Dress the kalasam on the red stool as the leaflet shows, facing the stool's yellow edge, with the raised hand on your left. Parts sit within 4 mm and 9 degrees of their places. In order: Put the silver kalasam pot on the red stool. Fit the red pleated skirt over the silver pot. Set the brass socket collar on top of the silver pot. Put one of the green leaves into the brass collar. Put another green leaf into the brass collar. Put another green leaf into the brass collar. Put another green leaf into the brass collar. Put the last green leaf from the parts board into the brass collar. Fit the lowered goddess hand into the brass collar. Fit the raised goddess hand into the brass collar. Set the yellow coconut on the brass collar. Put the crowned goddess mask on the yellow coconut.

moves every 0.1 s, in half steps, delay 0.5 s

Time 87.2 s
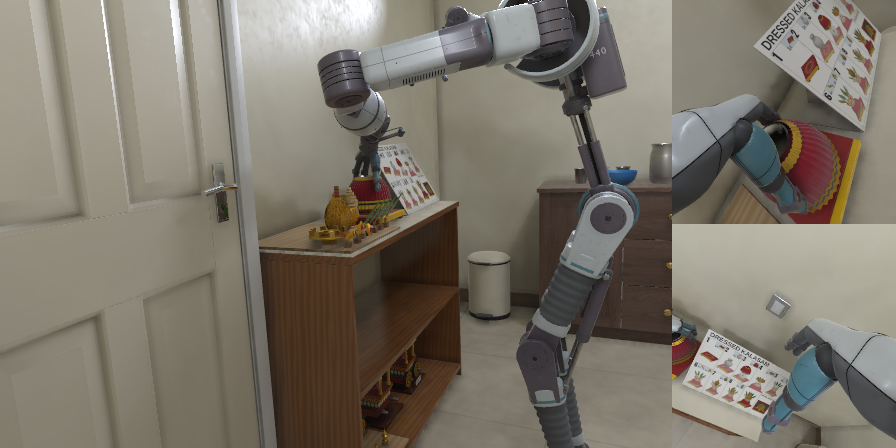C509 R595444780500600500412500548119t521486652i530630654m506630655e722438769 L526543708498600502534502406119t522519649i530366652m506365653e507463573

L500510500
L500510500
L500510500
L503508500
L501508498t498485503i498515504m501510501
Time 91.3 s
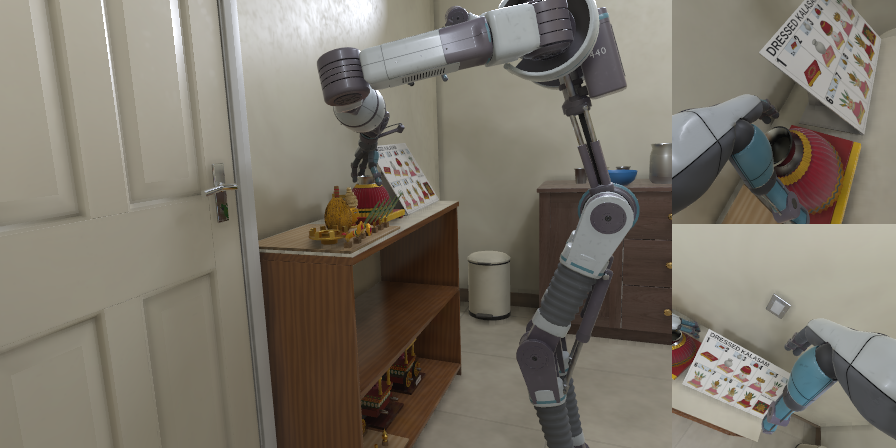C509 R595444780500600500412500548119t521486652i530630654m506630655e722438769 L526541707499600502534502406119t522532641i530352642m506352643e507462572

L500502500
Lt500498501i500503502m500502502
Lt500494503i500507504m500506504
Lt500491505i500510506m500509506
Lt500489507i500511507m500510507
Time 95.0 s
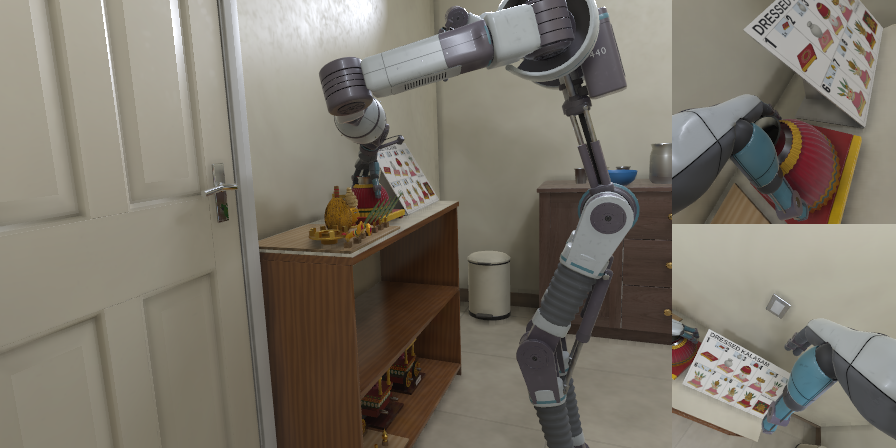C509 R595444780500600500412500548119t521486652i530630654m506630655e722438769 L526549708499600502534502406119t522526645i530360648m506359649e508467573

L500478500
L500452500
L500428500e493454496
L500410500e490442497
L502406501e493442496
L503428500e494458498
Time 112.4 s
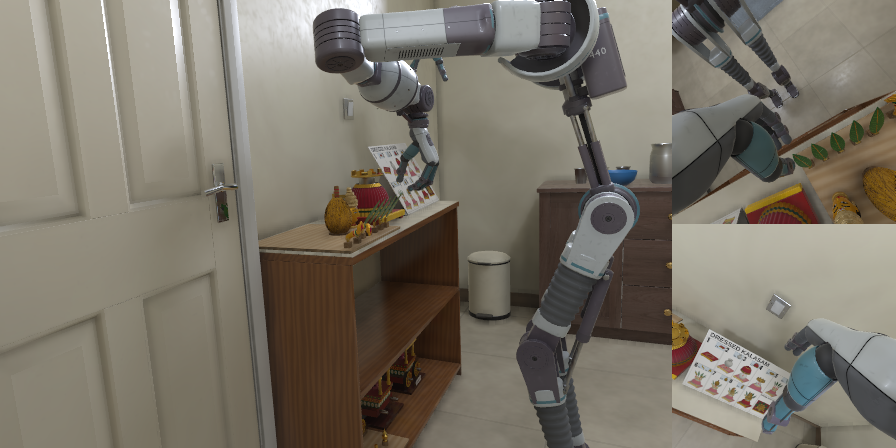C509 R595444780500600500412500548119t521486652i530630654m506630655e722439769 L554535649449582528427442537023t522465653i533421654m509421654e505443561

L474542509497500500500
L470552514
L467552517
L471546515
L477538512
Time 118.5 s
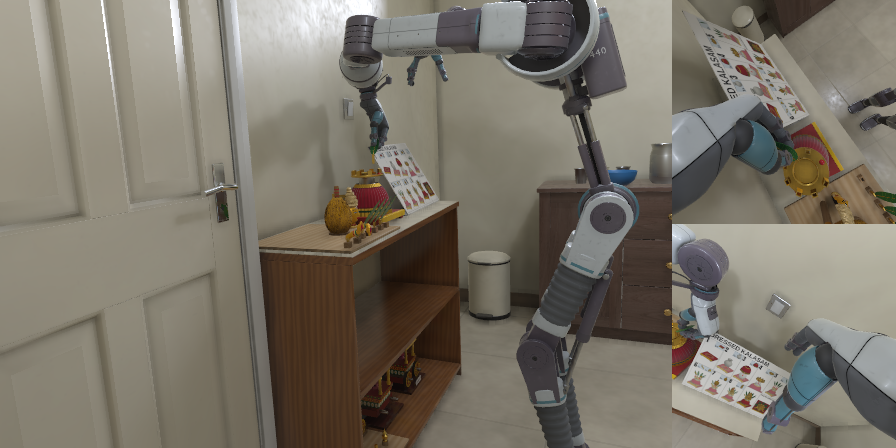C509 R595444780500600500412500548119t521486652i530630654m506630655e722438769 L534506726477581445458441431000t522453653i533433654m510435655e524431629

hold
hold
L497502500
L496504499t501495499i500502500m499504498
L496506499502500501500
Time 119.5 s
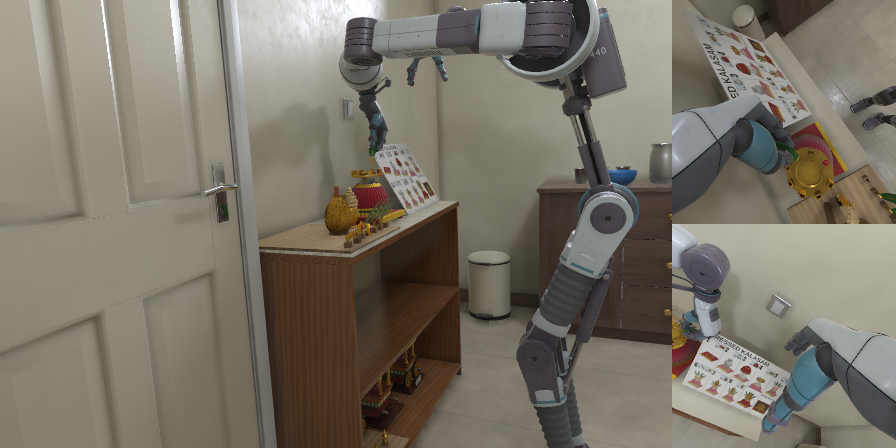C509 R595444780500600500412500548119t521486652i530630654m506630655e722438768 L533508727476581446458442431000t522453653i534433655m509436654e524432630

L500510500
L500510500
L500510500
L500508500
hold
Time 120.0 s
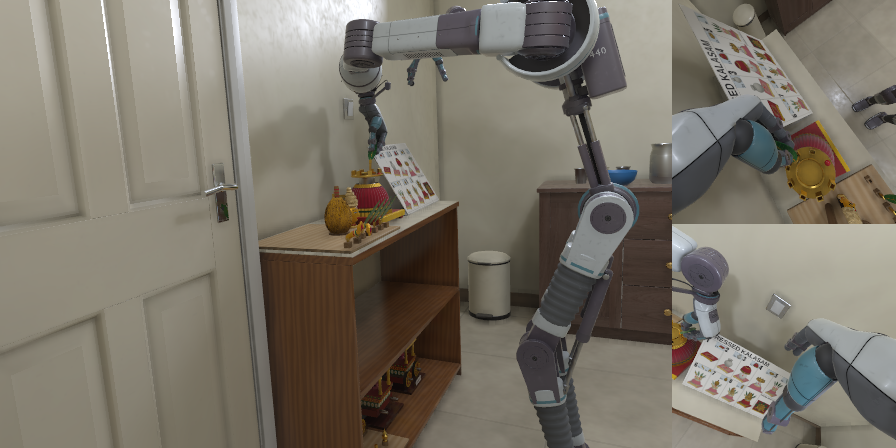C509 R595444780500600500412500548119t521486652i530630654m506630655e722438768 L532510727476581447458442430000t522453653i534433655m509436654e524433629

L500502500
hold
hold
Lt500497499i500501499m500501499
Lt500499500i500501500m500501500
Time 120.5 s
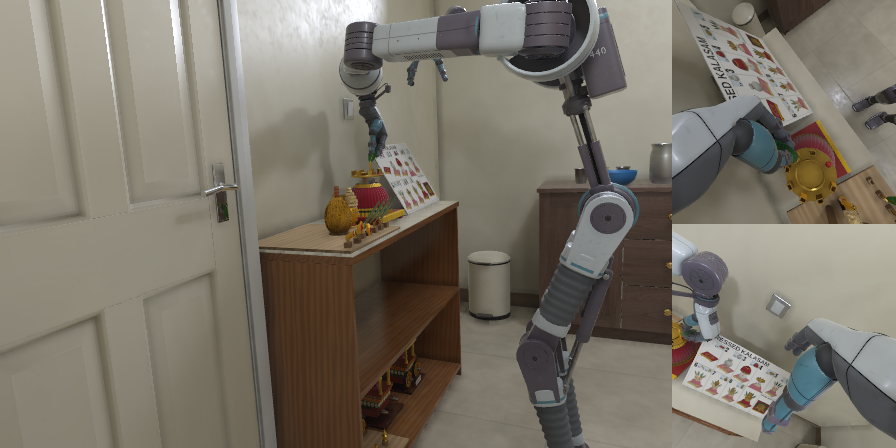C509 R595444780500600500412500548119t521486652i530630654m506630655e722438768 L532513727476581447458442430000t522453653i534433655m509436654e524435629

Lt500501500i500499500m500499500
Lt500501500
Lt500501500i500498500m500499500
Lt500501500m500498500
Lt500505500i500495500m500495500
Lt500507500i500492500m500490500
Lt500505500i500494500m500492500
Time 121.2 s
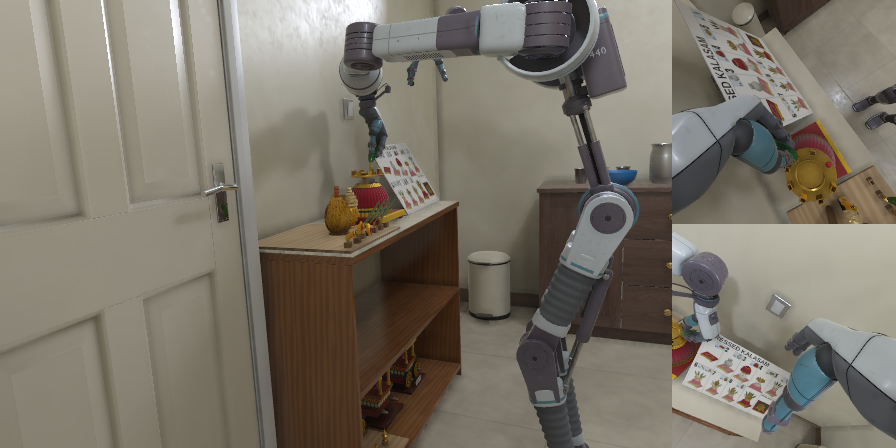C509 R595444780500600500412500548119t521486652i530630654m506630655e722438768 L532513727476581447458442430000t522454653i534433655m509435655e524435629

Lt500501500
hold
hold
L503500500t500502500i500498500m500497500
L509498502t500506500i500494500m500494500
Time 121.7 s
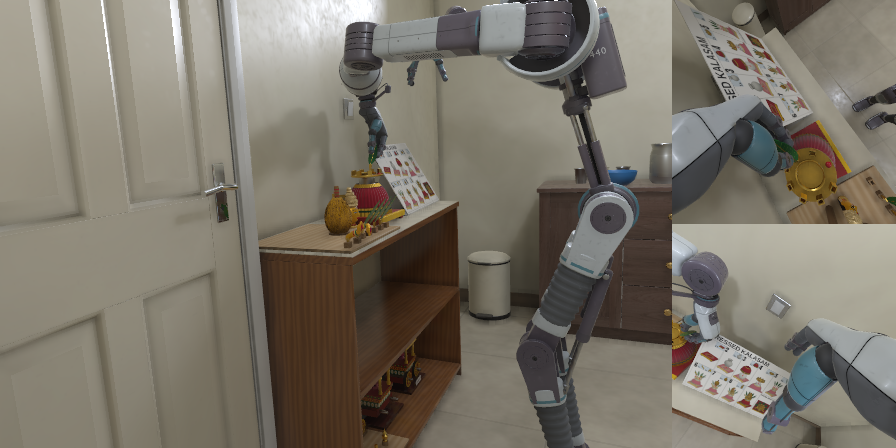C509 R595444780500600500412500548119t521486652i530630654m506630655e722438768 L532513727476581447458442430010t522459653i534427655m509429655e524435629

L524494500t500506500m500494500e500488500
L542488494e500482497
L556484477t500501500i500500499m500500499e492480485
L560484457500504500500m500501500e483480467
L548502428501514498500e470488448
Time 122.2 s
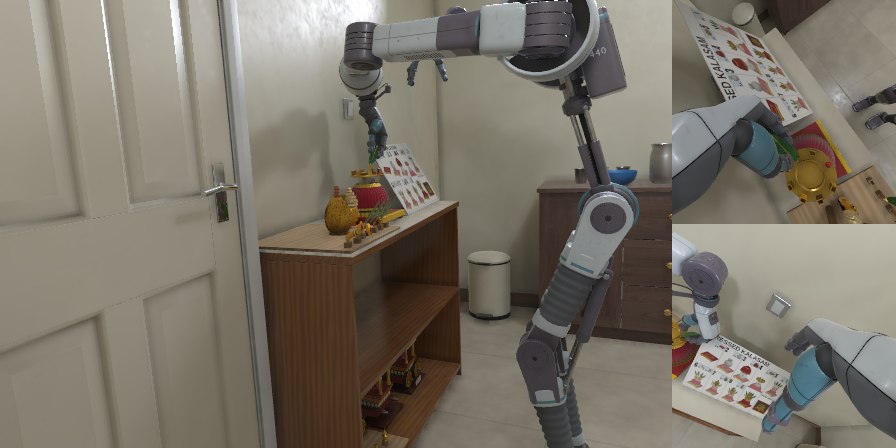C509 R595444780500600500412500548119t521486652i530630654m506630655e722438769 L533513727476581447458442430017t522461653i534423655m509423655e524435630

L526514401501530498500i500499500e460494427
L511526383501546498500e455502411
L504530372500560500500e455508401
L502532368502566501500e459510397
L502532368502570501500e465508394
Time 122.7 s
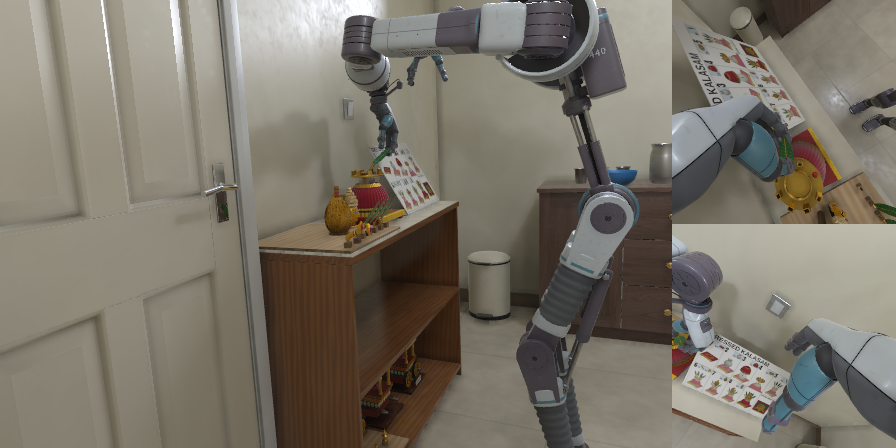C509 R595444780500600500412500548119t521486652i530630654m506630655e722439769 L544510722475581447458442431026t521466653i534419654m509419654e522431627

L502534368500570500500e470510393
L500532371500568500500e476510390
L500534371498568499500e481512387
L498536370498568499500e486512380
L497542374500566500500e492514380
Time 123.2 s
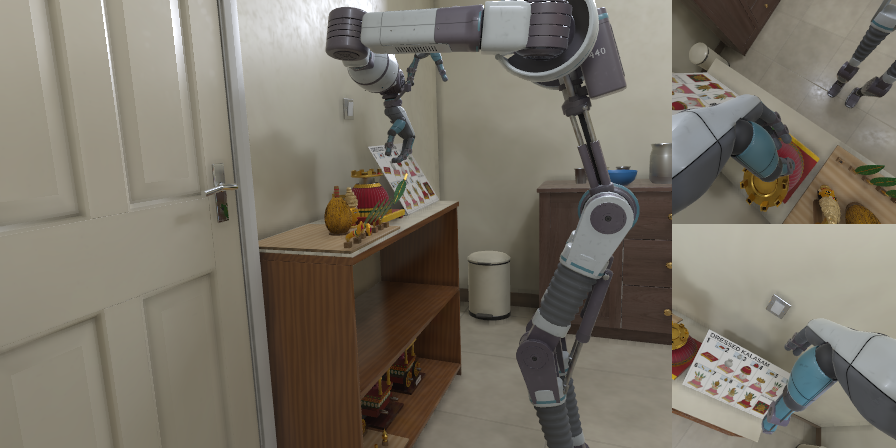C509 R594444780500600500412500547119t521486652i530630654m506630655e722439768 L548516693454582465432442455026t521466653i534419654m509419655e511431603

L497552384500564500500e498520385
L495550407498556499500
L496540436498540499500
L499526465497522500500
L499512486497508500500
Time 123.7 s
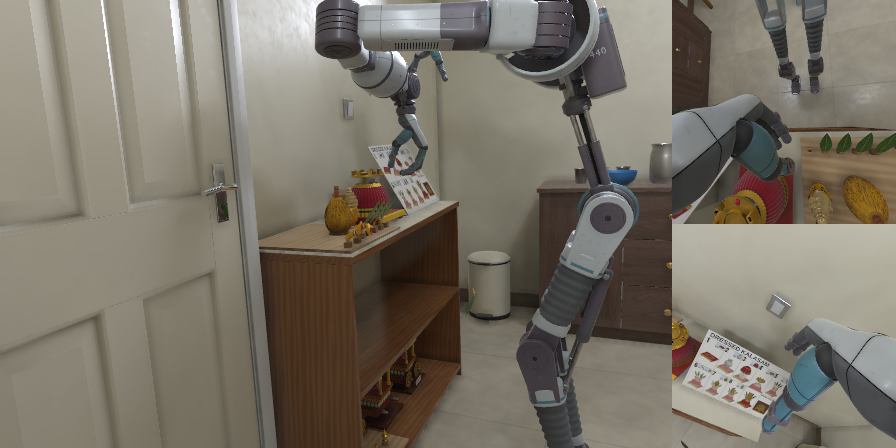C509 R595444780499600500412499548119t521486652i530630654m506630655e722438768 L548525660443582501418443504026t521466653i534419654m509419655e505433572

hold
hold
L500500500500500500500
hold
hold
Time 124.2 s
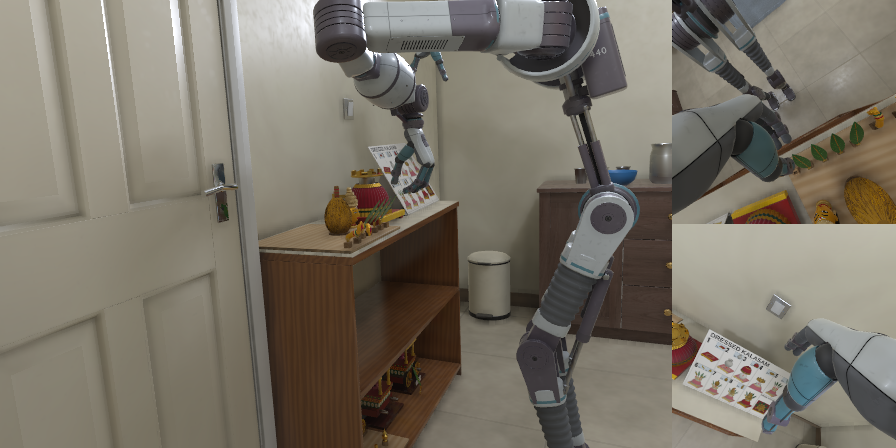C509 R595444779500600500412500548119t521486652i530630654m506630655e722438768 L548536639449582526427443537026t521465653i534419654m509419655e506438550

hold
hold
L496506505
L489516507
L482528508
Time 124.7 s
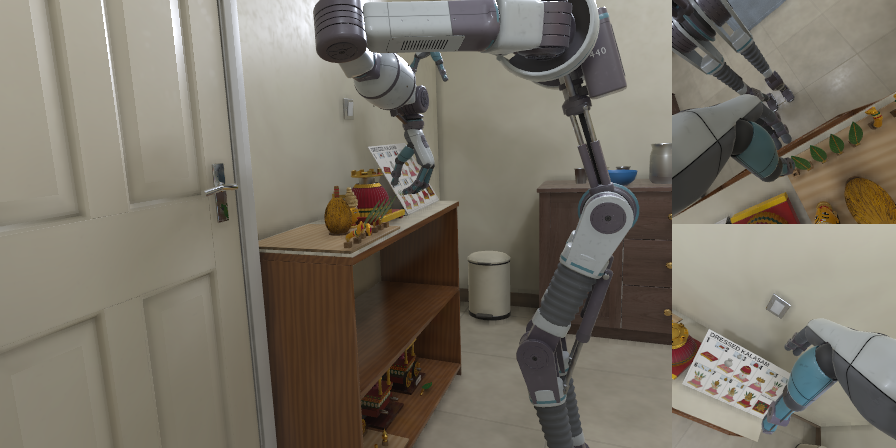C509 R595444780500600500412500548119t521486652i530630654m506630655e722438769 L548536638449582526427443538026t521465653i534419654m509419655e506438549

L476540513
L470548517
L470550517e498522512
L473544514e499518510
L477536512e499516507
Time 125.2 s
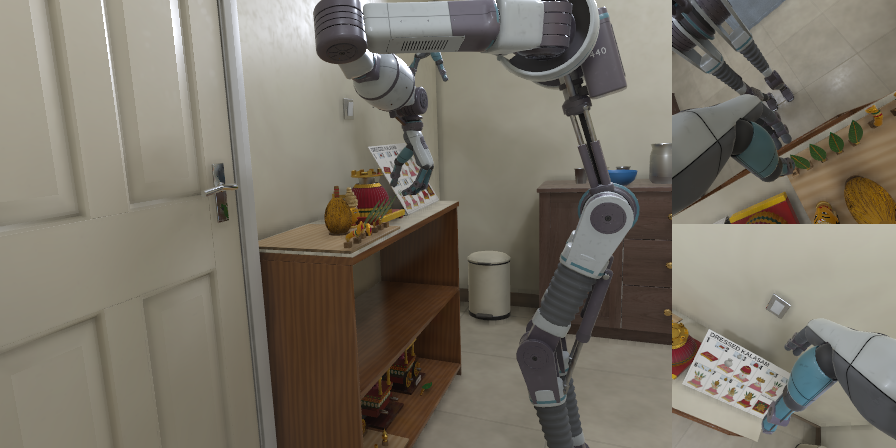C509 R595444780500600500412500548119t521486652i530630654m506630655e722438769 L547538639449582526427443538026t521465653i534419654m509419655e506439550

L486524507e499512504
L495514503
L496504502
hold
hold
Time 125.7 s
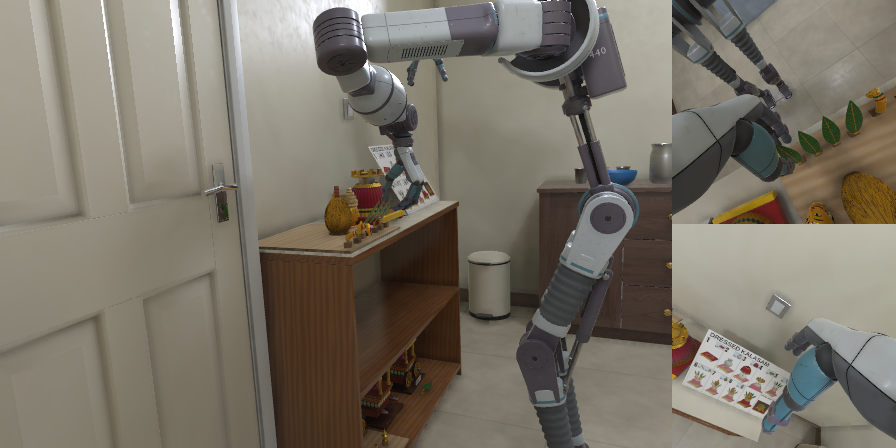C509 R595444780500600500412500548119t521486652i530630654m506630655e722438769 L539551643449582526427443538026t521466653i534419654m509419655e506446553

Lt500498500i500501500m500502500
Lt500494500i500504500m500505500
Lm500505500
Lt500495500i500504500m500506500
Lt500495500i500504500m500506500
Lt500495500i500504500m500506500
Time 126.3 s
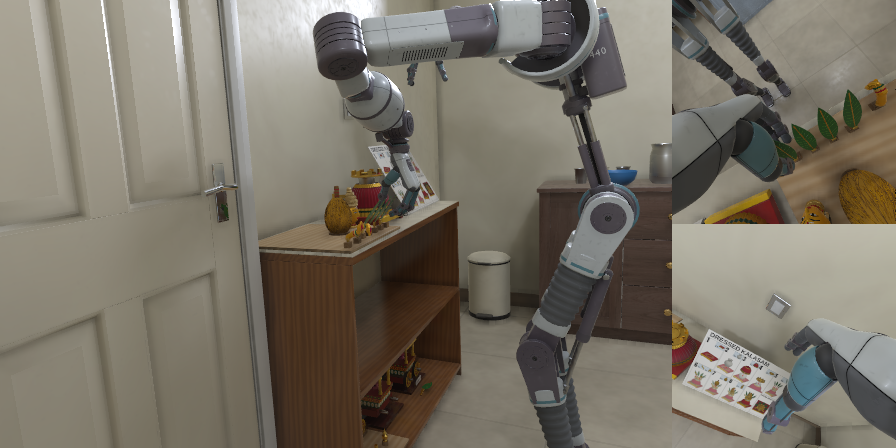C509 R595444780500600500412500548119t521486652i530630654m506630655e722438769 L538553644449582526427443538026t521465653i534419654m509419655e505447553

Lt500495500i500504500m500506500
Lt500495500i500504500m500506500
Lt500495500i500504501m500505500
Lt500495499i500505500
Lt500500499i500506500m500501500
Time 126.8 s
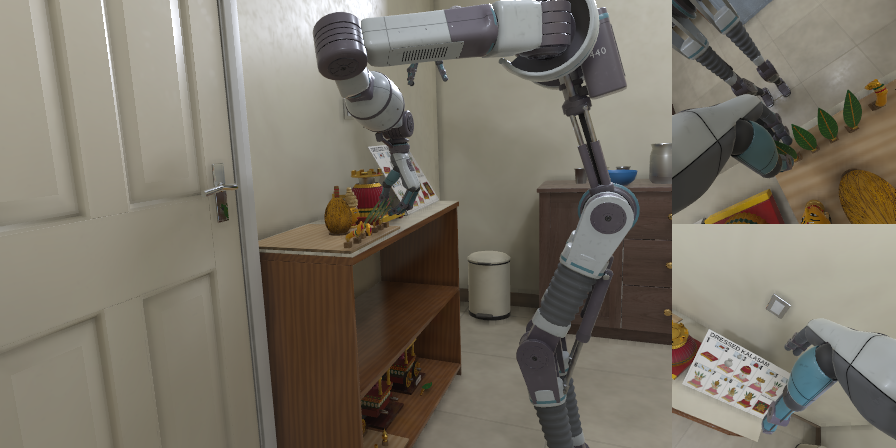C509 R595444780500600500412500548119t521486652i530630654m506630655e722438769 L538553644449582526427443538013t522458653i534424654m509427655e505447553

Lt500497499i499502499m500503499
Lt500494498i499502499m499504498
Lt500492498m499504498
hold
L502496501
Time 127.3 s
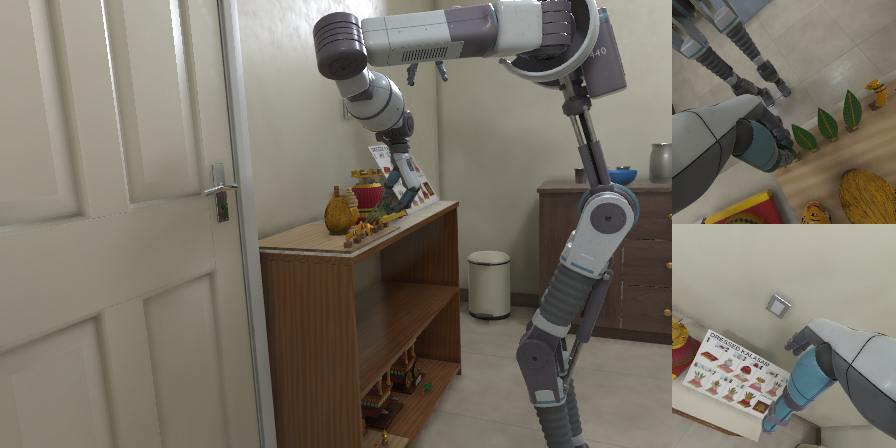C509 R595444780500600500412500548119t521486652i530630654m506630655e722438769 L538553644449582526427443538000t522453654i534430655m509434655e505447553

L502492501
L500482500m500504498
L501470498
L500454500
L500440500
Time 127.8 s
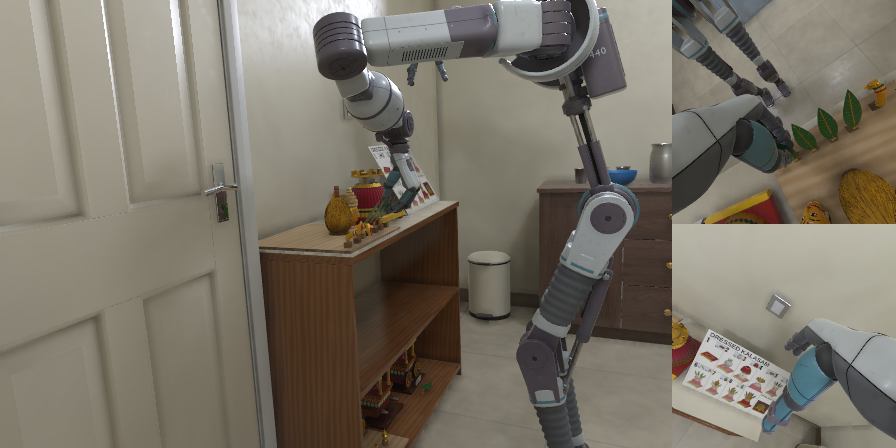C509 R595444780500600500412500548119t521486652i530630654m506630655e722438769 L538553644449582526427443538000t522452653i533433654m509434655e505447554

L500426500e502454486
L500422500e503450484
L499438502e502462488
L500462500e501478493
L500486500e500492497
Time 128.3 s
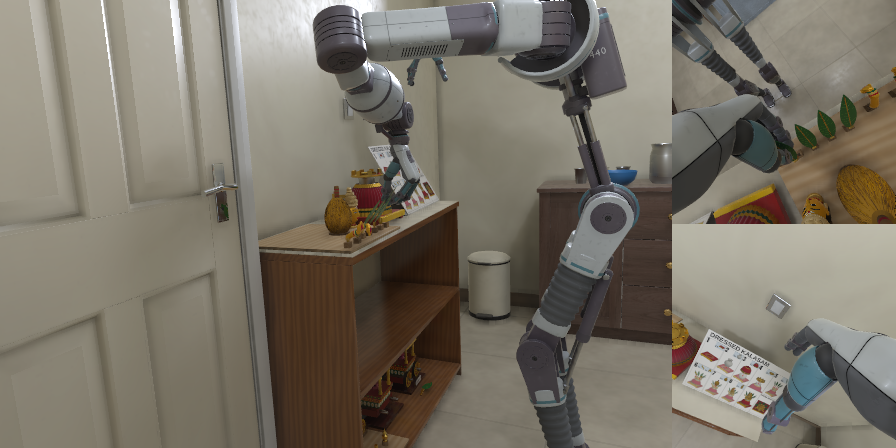C509 R595444780500600500412500548119t521486652i530630654m506630655e722438769 L538545644449582526427443538000t522452653i533432655m509435655e505444552

Le500494500
hold
L500500500
hold
hold
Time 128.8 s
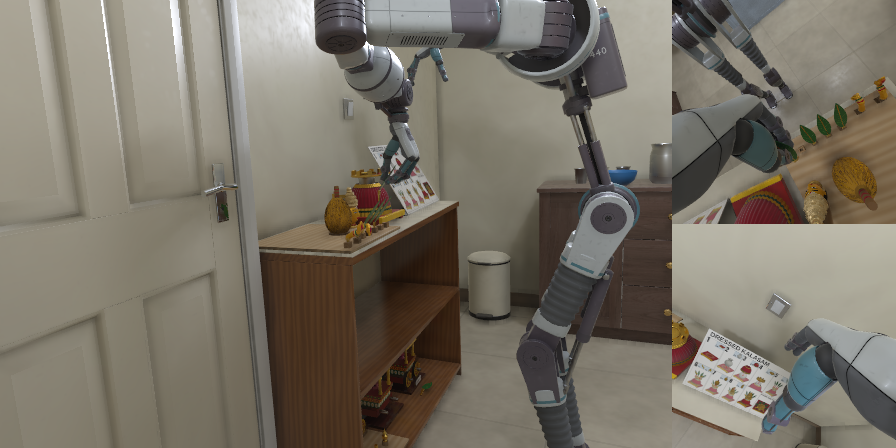C509 R595444780500600500412500548119t521486652i530630654m506630655e722438769 L538530644449582526427443538000t522452653i533432655m509435655e506433549

L498492512501488498500
L495482527501472498500
L491468550498450499500
L488458569498432496500e497480568
L485450582498422496500e499474575
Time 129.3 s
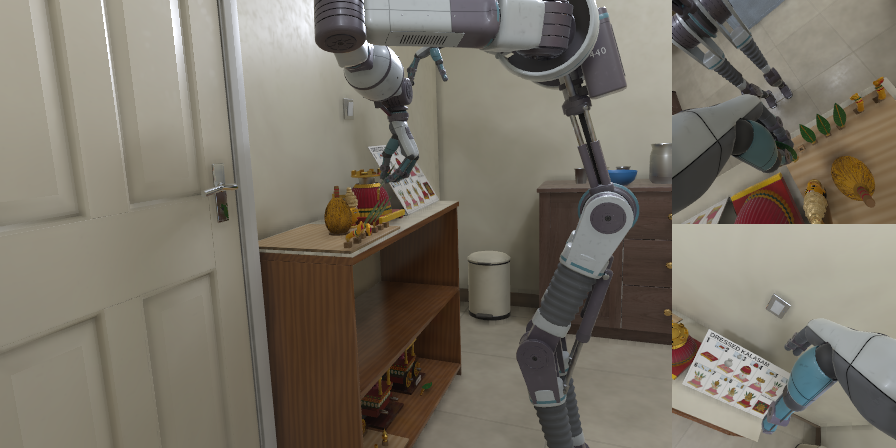C509 R595444780500600500412500548119t521486652i530630654m506630655e722438769 L538530644449582526427443538000t522452653i533432655m509435655e506433549

L484448584498418496500e501476572
L482446582500418497500e504478566
L480446582503418497500e506476561
L478448581503416497500e507476556
L477450580501416496500e510476553
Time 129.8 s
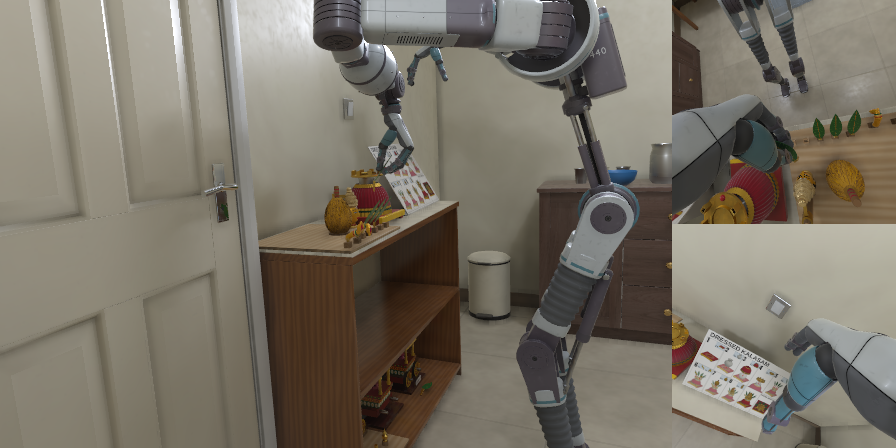C509 R595444780500600500412500548119t521486652i530630654m506630655e722438769 L535522655445583502417445505000t522452653i533432655m509435655e506431559

L475458581503418497500e511478552
L474468586503418497500e513482553
L473484587503416497500e512492557
L470492590503416500500e514492557
L469500592504422501500e515496560
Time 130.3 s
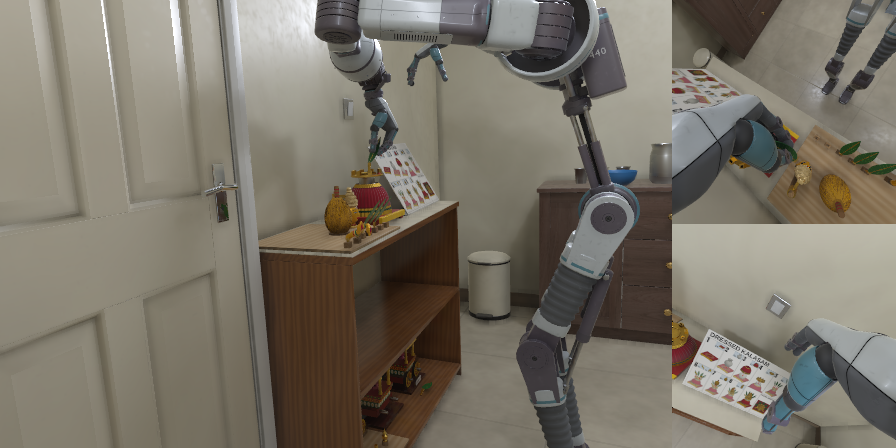C509 R595444780500600500412500548119t521486652i530630654m506630655e722439769 L531508676462585463436447445000t522452653i533432655m509435655e507424577

L470498593504432501500e518496562
L472502594503452500500e523506575
L475504597503472500500
L481514584503488503500
L486528562
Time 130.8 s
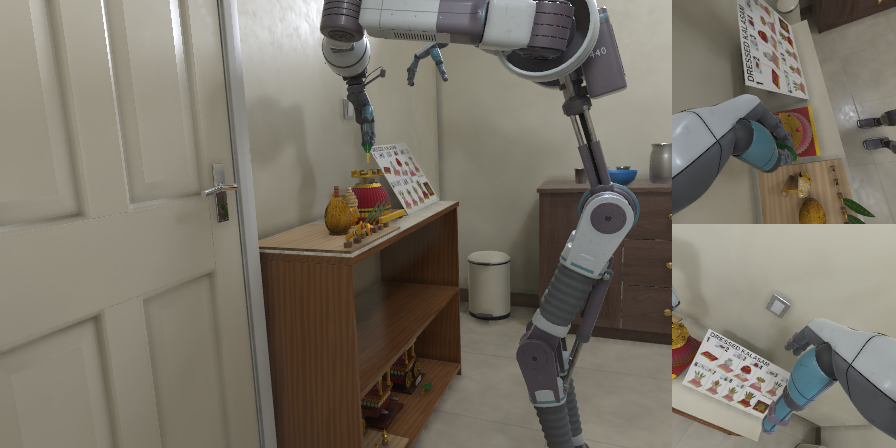C509 R595444780500600500412500548119t521486652i530630654m506630655e722438769 L525502699501585448492448415000t522452653i533432655m509435655e510421593

L489524538
L492518519
L495510506
hold
hold
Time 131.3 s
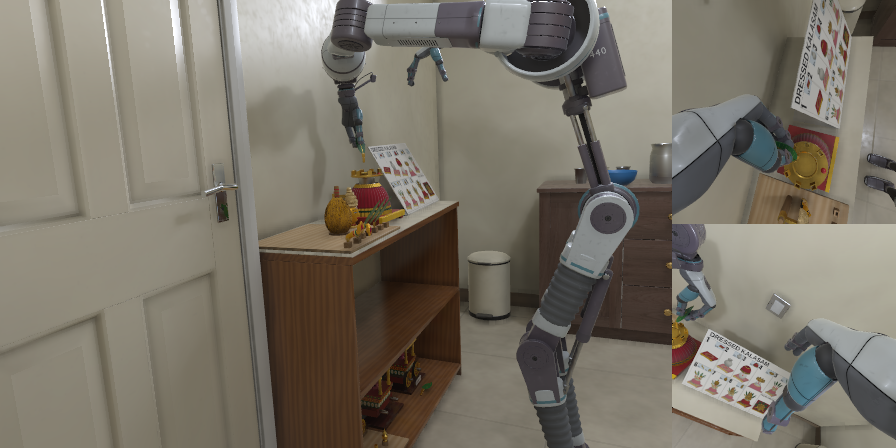C509 R595444780500600500412500548119t521486652i530630654m506630655e722438769 L520503723518586452520449416000t522452653i533432655m509435655e517423613

hold
L498500499500496500500
L494498495500488500500
L485496490500480500500e495486488
L480496486500472500500e493484484
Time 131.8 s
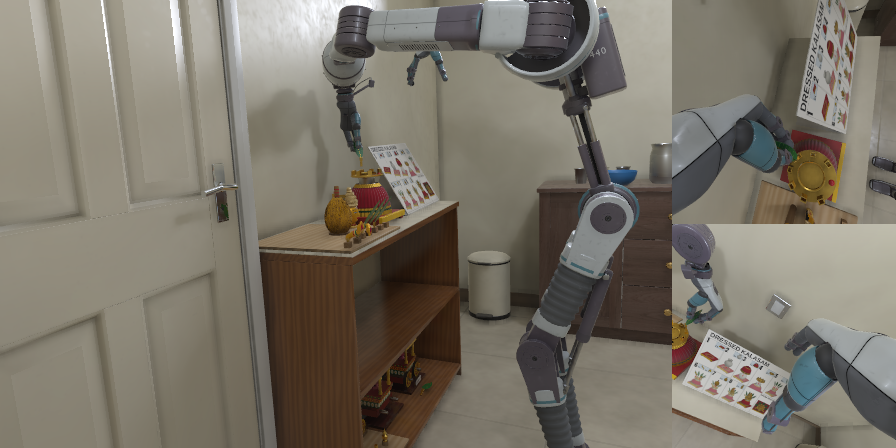C509 R595444780500600500412500548119t521486652i530630654m506630655e722438769 L518506727516587453520450416000t522452653i533432655m509435655e519427619

L479496485500466500500e493486478
L479496482500464500500e491488477
L479496482500464500500e493486478
L479502482500464500500e493488478
L477500483500464500500e493488478
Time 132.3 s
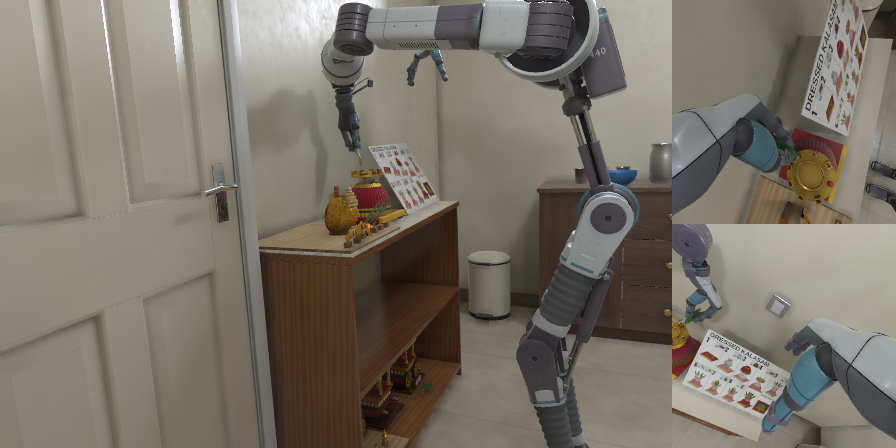C509 R595444780500600500412500548119t521486652i530630654m506630655e722439769 L516506726521587455529450418000t522452653i533432655m509435655e518426617

L477506483500466500500e493492481
L480506483500466500500e493492481
L482502484500468500500e494490482
L486502488500476500500
L491502492500486500500
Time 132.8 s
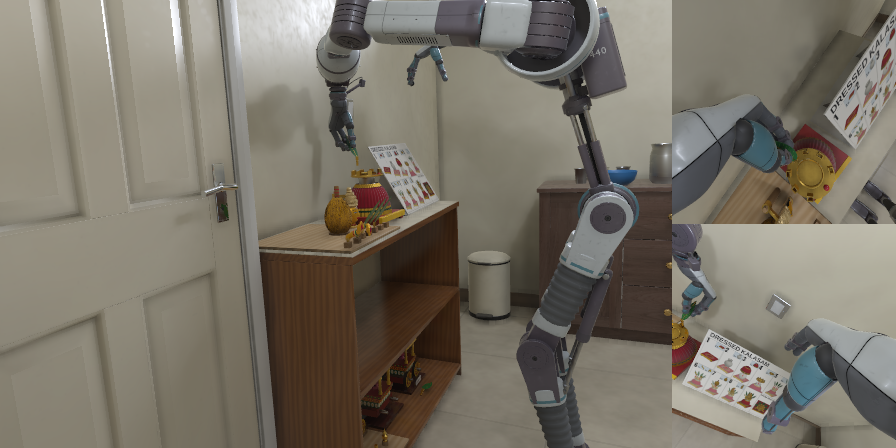C509 R595444780500600500412500548119t521486652i530630654m506630655e722438768 L511505721536587466556450434000t522452653i533432655m509435655e516421610

Lt499495499
hold
hold
L500502500
L501506498
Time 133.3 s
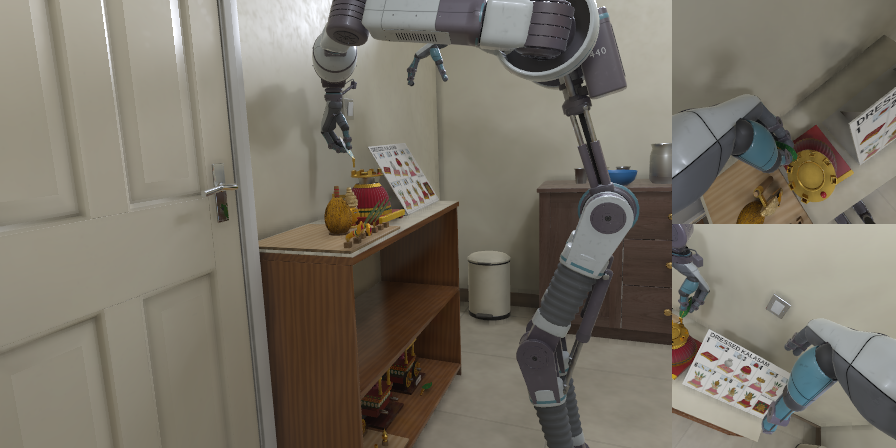C509 R595444780500600500412500548119t521486652i530630654m506630655e722438769 L507506718544587475570450449000t522452653i533432655m509435655e514420606

L501508498497498500500
L500510497
L500510500500500500500
L500510500
L500510500
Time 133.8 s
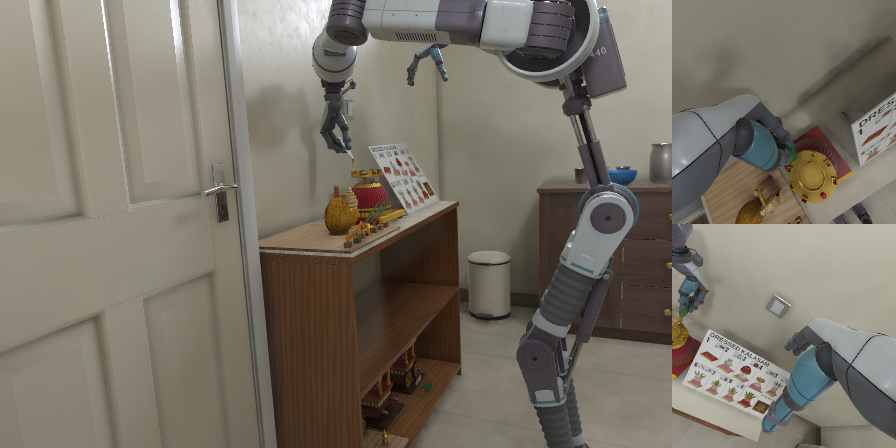C509 R595444780500600500412500548119t521486652i530630654m506630655e722438769 L507507718544587476571450450000t521452654i533432655m509435655e514420606

L500510500
L500512500
L500510500
L500510500
L500510500
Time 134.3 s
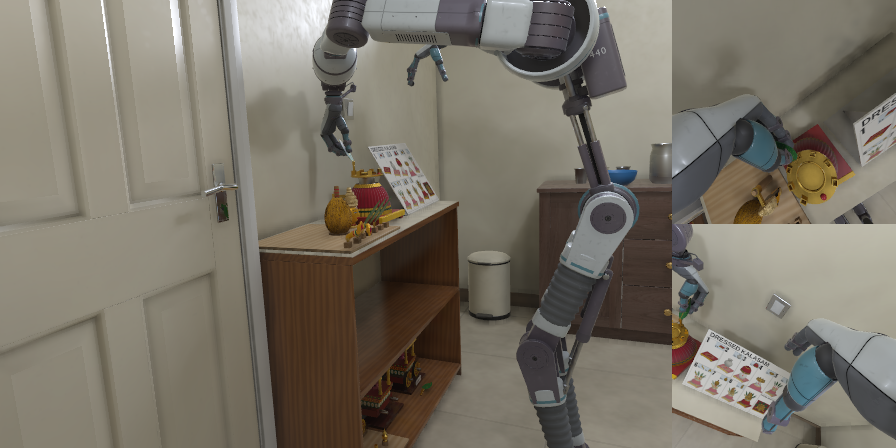C509 R595444780500600500412500548119t521486652i530630654m506630655e722438769 L507509718544586475571450451000t521452654i533432655m509435655e514421606

L500508500
hold
hold
hold
Lt500497499i500501500m500502499
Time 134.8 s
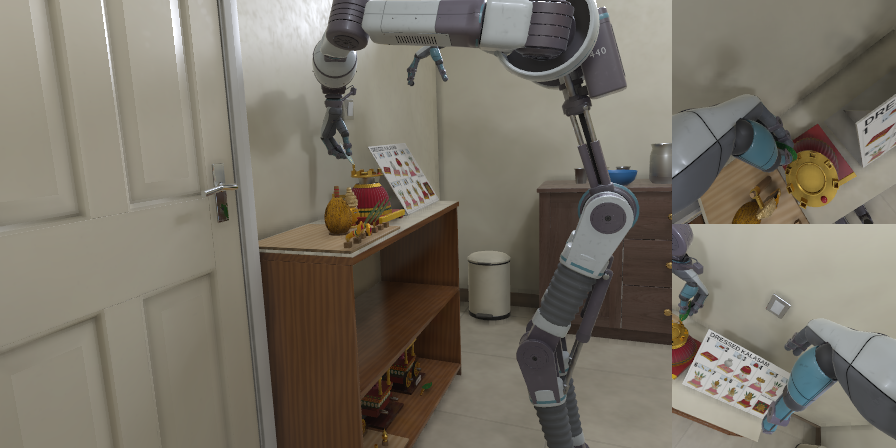C509 R595444780500600500412500548119t521486652i530630654m506630655e722438769 L507512718544586475571450451000t521452654i533432655m509435655e514423606

Lt500499500i500501500m500501500
Lt500501500i500499500m500499500
hold
Lt500501500i500498500m500499500
Lt500501500m500498500
Lt500505500i500495500m500495500
Lt500507500i500493500m500491500
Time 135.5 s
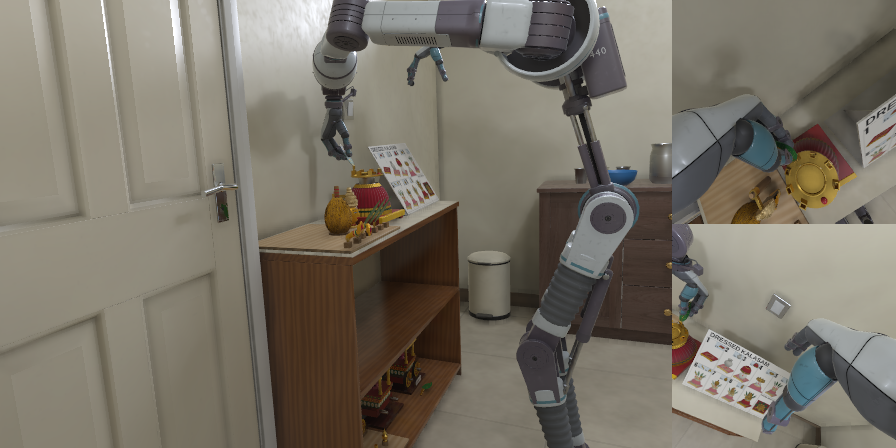C509 R595444780500600500412500548119t521486652i530630654m506630655e722438769 L507513718544586475571450451000t521452654i534432655m509434655e514423606

Li500495500
Li500498500m500496500
Lt500501499m500499499
hold
L498500499t500501500i500499500m500498500
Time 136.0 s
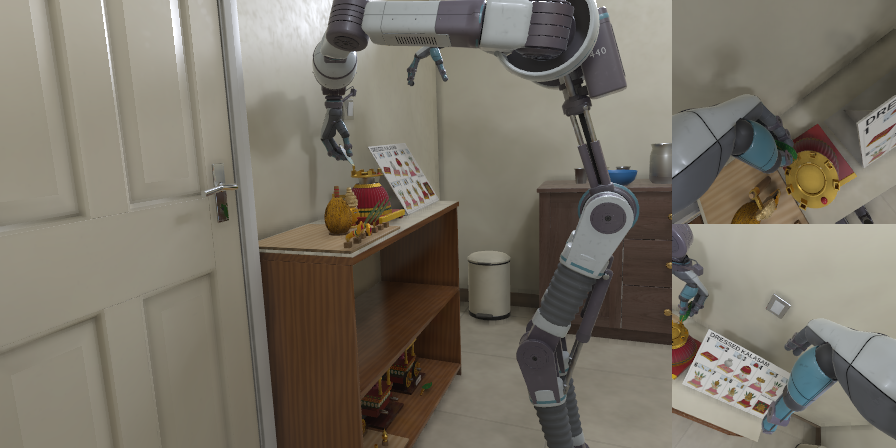C509 R595444780500600500412500548119t521486652i530630654m506630655e722438769 L507513718544586475571450451004t521455654i534429655m509431655e514423606

L495500496t500505500i500495500m500495500
L488500490t500506500i500494500m500494500
R496502502 L479500482e495494485
R485512511497506497500 L469498468e491492474
R469526524494514495500 L463498458e488496461
R452542538492522491500 L463498458e488498461
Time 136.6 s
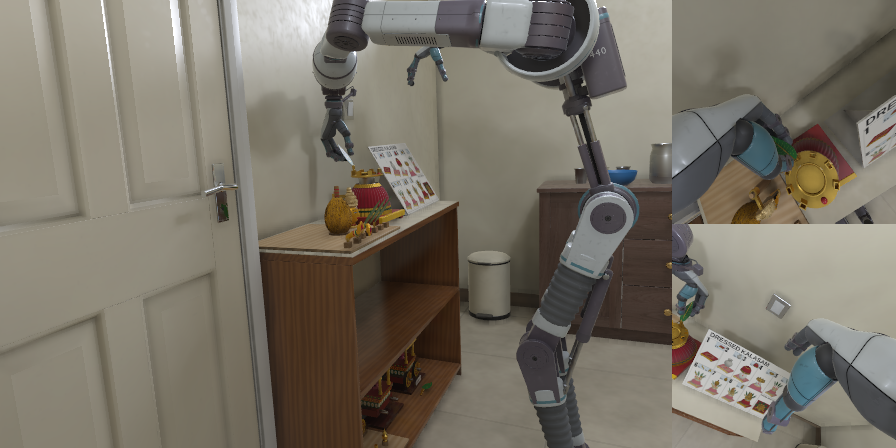C509 R595444780500600500412500548119t521486652i530630654m506630655e722438768 L507513718544586475571450451016t521460653i534424655m509424654e514423606

R437556549489528488500 L473500469
R429564555488532487500 L486504483
R428564560489534488500
R428564560490534487500
R428566560490534487500
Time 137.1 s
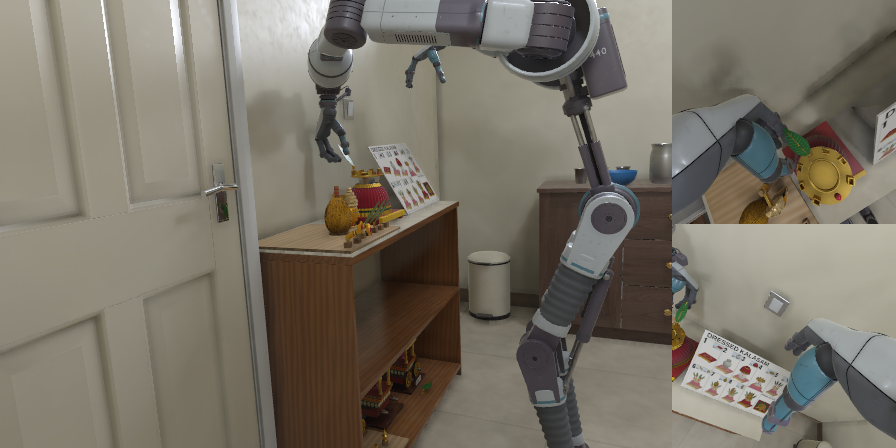C509 R591448783502600497416503553119t521486652i530630654m506630655e714440772 L500512710544587476571450451027t521466653i534418655m509418654e511422599

R431566557489534488500e403518509
R435566552489532488500e410514504
R447568547492532488500
R461574540492532488500
R474578533491530489500
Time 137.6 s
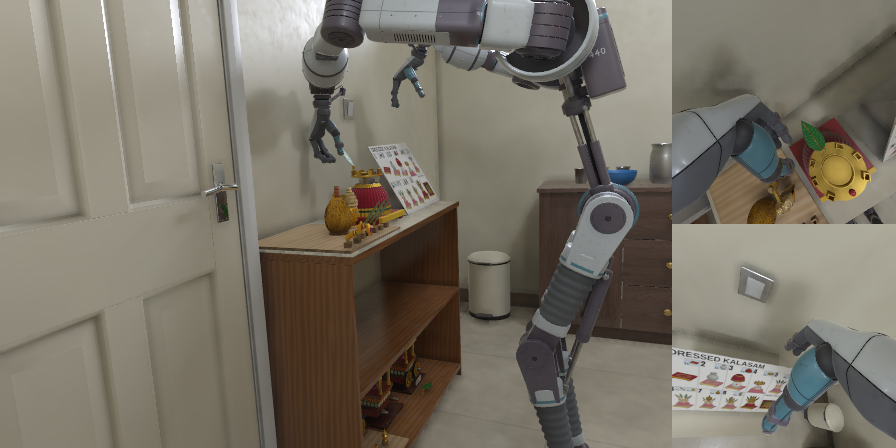C509 R572464797511598483436520574119t521486652i530630654m506630655e687448777 L497512707544586475571450451027t521466653i534418655m509418654e511422597

R481578528491528489500
R485576527491528489500
R484572525492528491500
R487562521494522492500e464512496
R491544513497516495500
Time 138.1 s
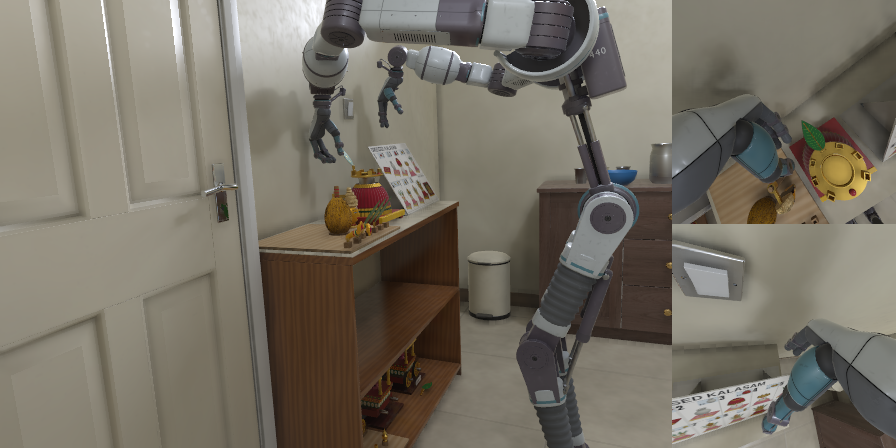C509 R558482809514594468464535586119t521486652i530630654m506630655e667453777 L497513707544586475571450451027t521466653i534418655m509418654e511422597

R496520507500510497500
R499508502
hold
hold
hold
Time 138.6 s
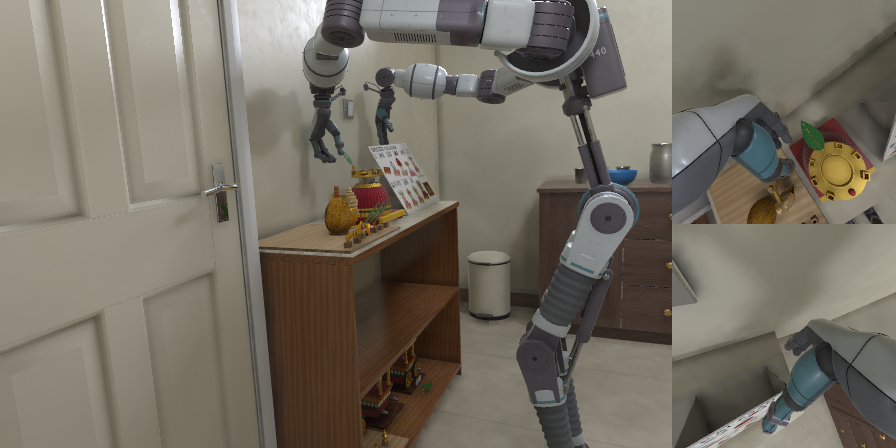C509 R554499815514589457486545588119t521486652i530630654m506630655e658457776 L497513707544586475571450451027t521466653i534418655m509418654e511422597

hold
hold
hold
L500500500
hold
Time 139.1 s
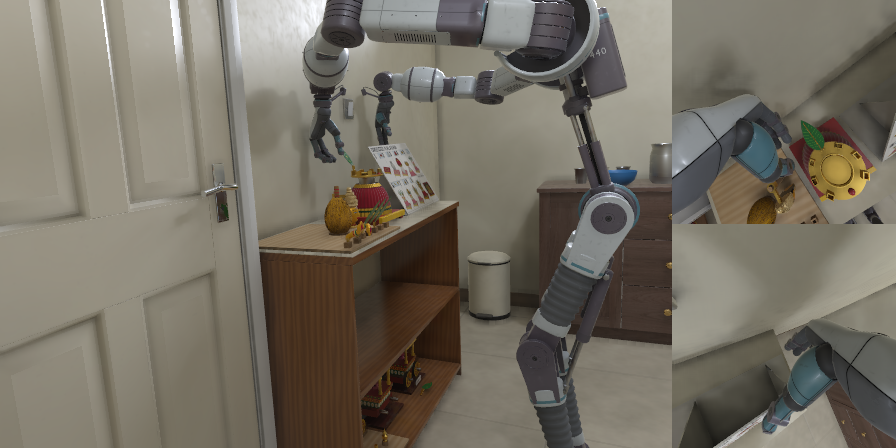C509 R554502816513589456491545589119t521486652i530630654m506630655e656458776 L497512707544586475571450451027t521466653i534418655m509418654e511423597

hold
R505484497 L506504487500502500500t500499500i500501500
R515464492 L516506472500508500500m500501500
R528434482500498500500 L530508449500524500500
R541414474500496500500 L542512436500544500500e490496447
R553406466501490498500 L546514431497562500500e490502450
R562414461503484497500 L546514434497574500500e491508455
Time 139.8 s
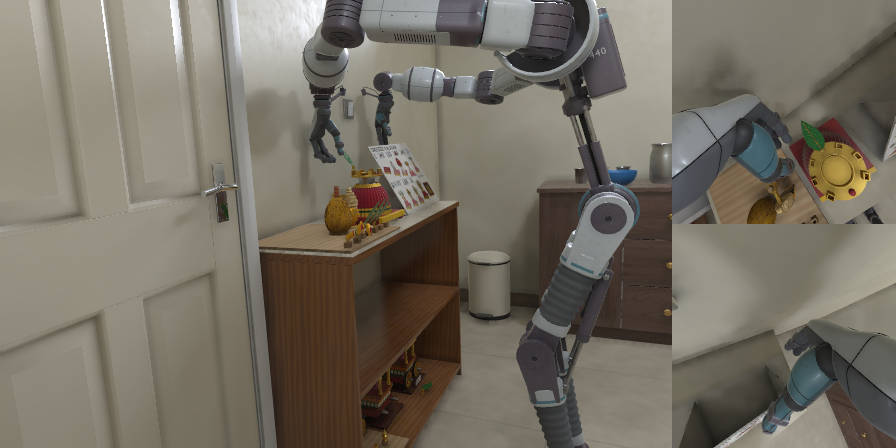C509 R554502816513589456491545589119t521486652i530630654m506630655e656458776 L497513707544586475571450451027t521466653i534418655m509418654e511423597

R577452453503476497500 L547520435496582499500e491516458
R591478446504474498500 L547516435496584499500e493512459
R602498439506472500500 L547514435497582500500e494508458
R607506436504472498500 L549514434497582500500e494510461
R608508435504472498500 L547512430497582500500e496510462
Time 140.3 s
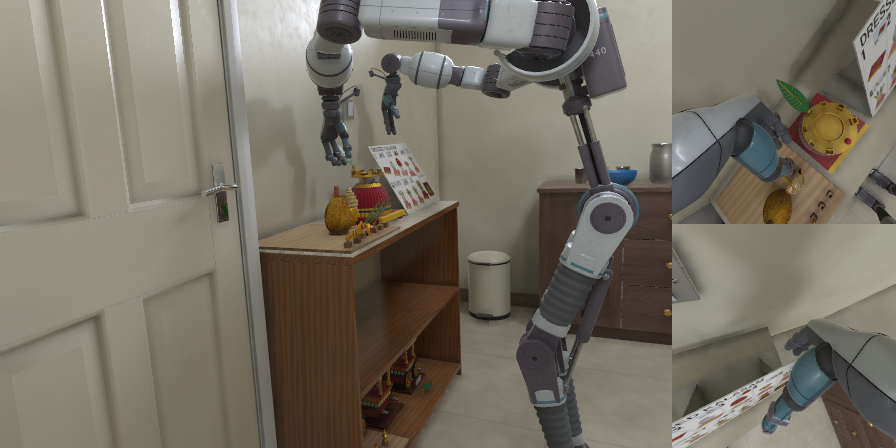C509 R564482809515590458486544589119t521486652i530630654m506630655e664452777 L506515691531586460548450428025t521465653i534419655m509419654e508422585

R606514435504472498500 L547516430497580500500e497508461
R599528440504472498500 L547516427497582500500e498506459
R595546447504472498500 L547516427496584502500e498506459
R591568454506472500500 L545516426496582502500e499506457
R588582459504472501500 L545516426496580502500e501504456
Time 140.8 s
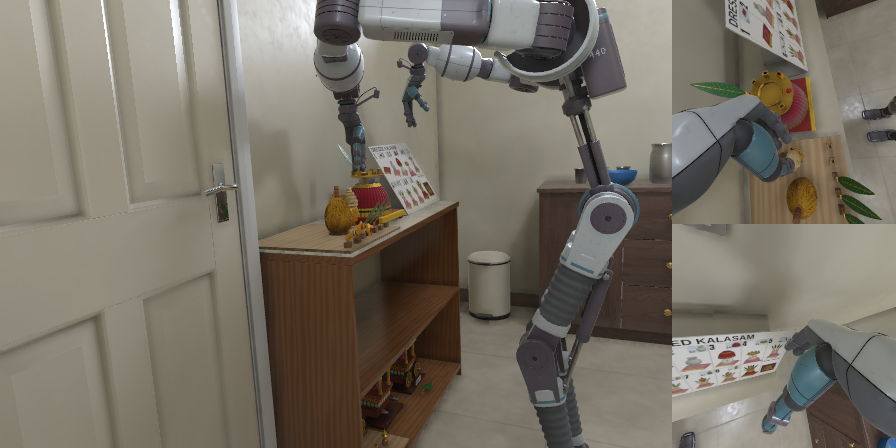C509 R589479795525592469465538586119t521486652i530630654m506630655e692448777 L517520673493585448486448416025t521465653i534419655m509419654e506425574

R585588462504472501500 L544514424497582503500e502500452
R584588464506472502500 L543518421497582503500e504502449
R584588464505472504500 L539524423497580503500e504506449
R584586464505472504500 L534528429499578502500e506508450
R581592464505472504500e566460441 L533540434497578500500e505516451
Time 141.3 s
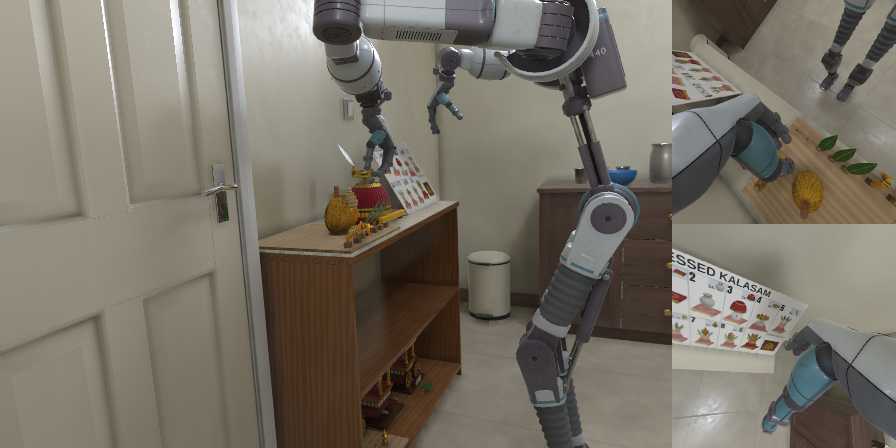C509 R617493780533593485442532575119t521486652i530630654m506630655e730439765 L530524652455584470429445455025t521465653i534419655m509419654e506426559

R573590467505472504500e554466449 L527538441499572502500e506514456
R556600474505474504500e529478469 L521532457499554502500
R540612481505474504500e508492491 L512524474499534502500
R522616490505472507500e494508508 L502510491499516502500
R514622493505472507500
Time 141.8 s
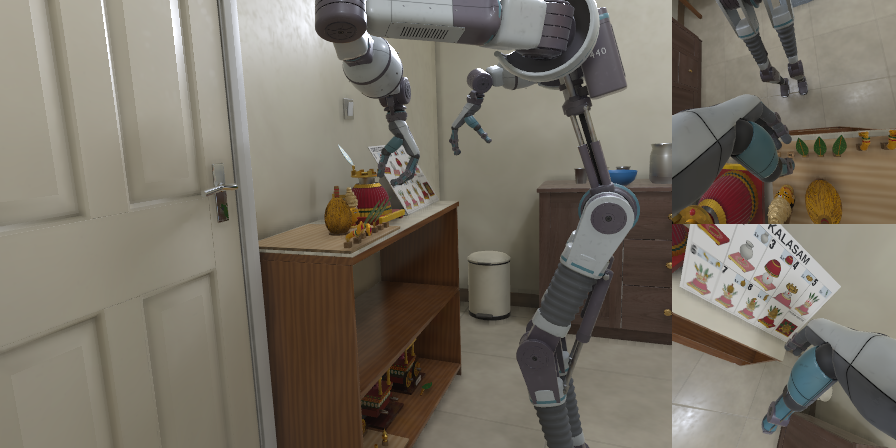C509 R637515772533594498425528560119t521486652i530630654m506630654e749428752 L539530636444583506418444509025t521465653i534419655m509419654e507428547

R510624495505472507500 L500498503498500499500
R511628493503472505500 L500500500
R511622493505472504500
R511610493505476504500
R507580495505482504500
